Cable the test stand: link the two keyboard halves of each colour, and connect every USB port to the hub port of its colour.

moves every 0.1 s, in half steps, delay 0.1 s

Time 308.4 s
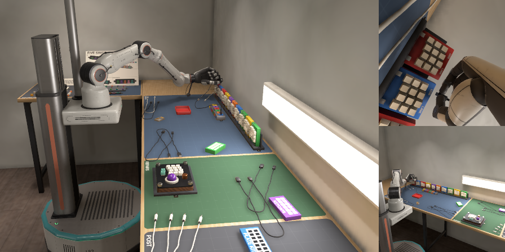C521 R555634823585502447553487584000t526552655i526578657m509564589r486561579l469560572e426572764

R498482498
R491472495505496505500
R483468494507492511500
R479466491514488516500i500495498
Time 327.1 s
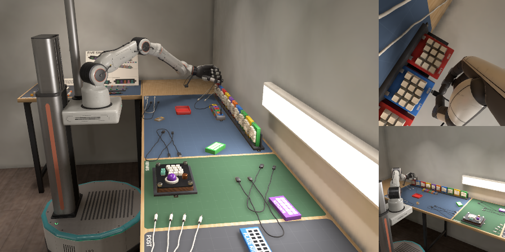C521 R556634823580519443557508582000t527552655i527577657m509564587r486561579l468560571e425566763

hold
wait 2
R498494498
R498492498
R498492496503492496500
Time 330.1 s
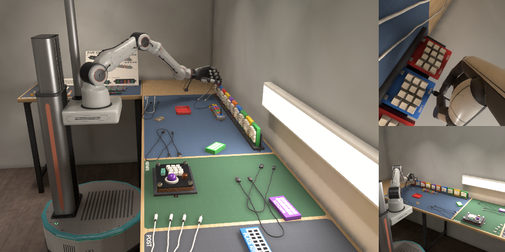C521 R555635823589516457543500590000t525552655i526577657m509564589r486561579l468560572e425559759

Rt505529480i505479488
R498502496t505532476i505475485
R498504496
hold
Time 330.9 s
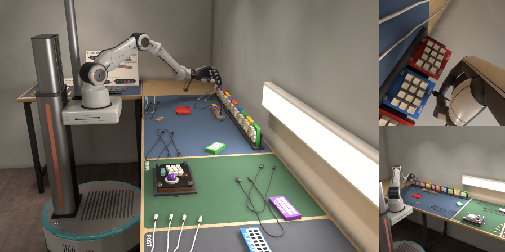C521 R555635823589515457543500590000t524553656i527577657m509564589r486561579l468560572e425559759

hold
hold
hold
R498514496
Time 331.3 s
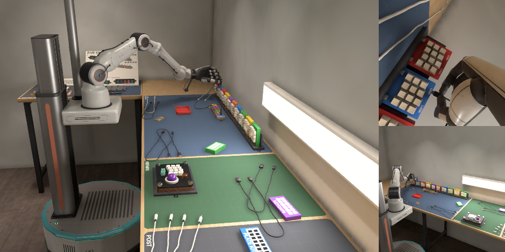C521 R555635823589515457543500590000t523553656i527577657m509564589r486561579l468560572e425559759

R498516496
R498518496
R498520496
hold
Rt508532474
R496520497
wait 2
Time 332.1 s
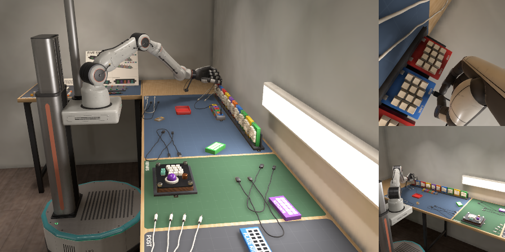C521 R555635823589515457543500590000t523553656i527577657m509564589r486561579l468560572e425560759

R498514496
R498508496
R498504496
R496500497
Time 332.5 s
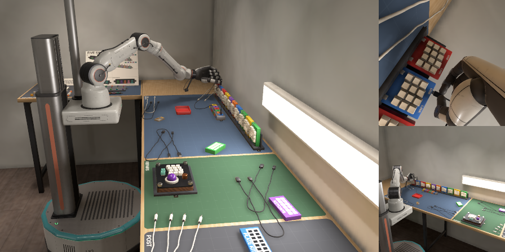C521 R555635823589516457543500590000t524553656i527577657m509564589r486561579l468560572e425559759

hold
hold
R494500497
hold
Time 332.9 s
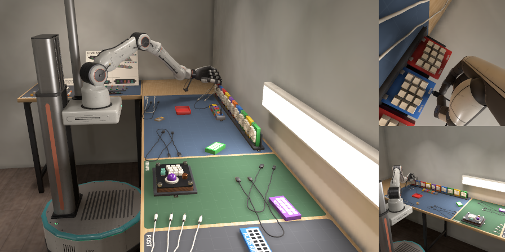C521 R555635823589516457543500590000t524553656i527577657m509564589r486561579l468560572e425559759

Rt507533474i504476486
R496502499
hold
R498504498
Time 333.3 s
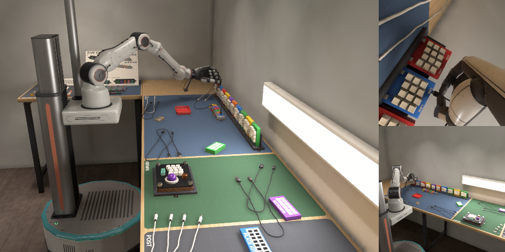C521 R555634823589515457543500590000t524553656i527577657m509564589r486561579l468560572e425558759

hold
hold
R500506498
hold
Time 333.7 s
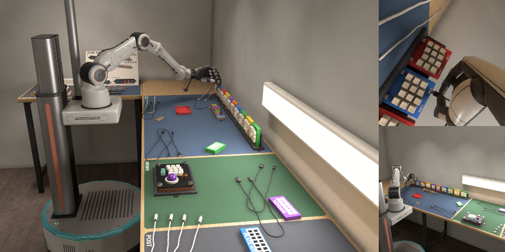C521 R555635823589515457543500590000t524553656i527577657m509564589r486561579l468560572e425559759

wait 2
R498508498
R498510498
R498512498
R498514498
hold
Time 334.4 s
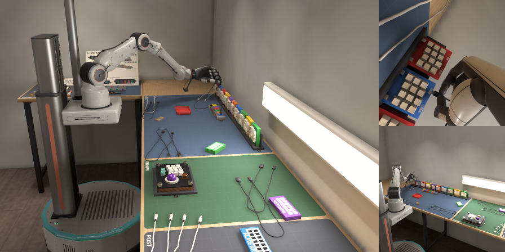C521 R555635823589515457543500590000t524553656i527577657m509564589r486561579l468560572e425559759

hold
R498516496
R498518496
R498520496t508533473i504476487
R498522496
hold
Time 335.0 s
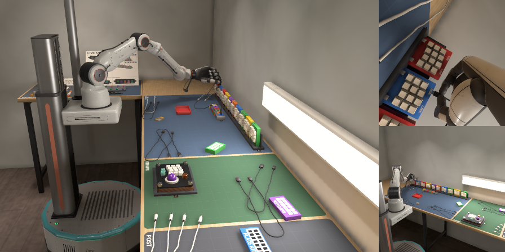C521 R555635823589515457543500590000t523553656i527577657m509564589r486561579l468560572e425560759

R500524496t506530480i507472479
hold
hold
hold
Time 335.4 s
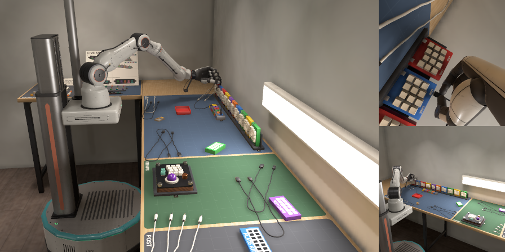C521 R555636823589515457543500590000t522553656i526577657m509564589r486561579l468560572e425560759

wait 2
R497522494
R497524494
R497526494
R497528494
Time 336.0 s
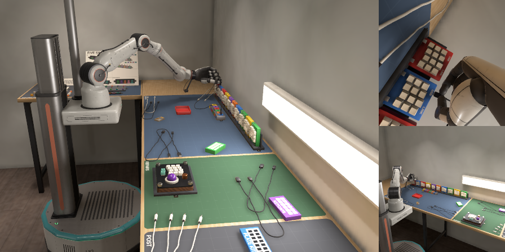C521 R555636824589515457543500590000t521552656i526577657m509564589r486561579l468560572e425560760

hold
hold
hold
R497518492
